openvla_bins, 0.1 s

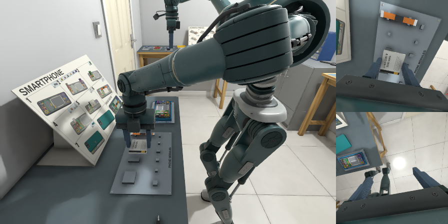R 18 -378 943, 0 86 50, 3 -50 86, 110. L -96 103 553, -1 86 51, 100 2 -2, 55. Base. Camera 1280, 0 -86 -50

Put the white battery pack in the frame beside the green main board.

128 128 128 128 128 128 255 132 119 143 128 128 128 120 128 128 128
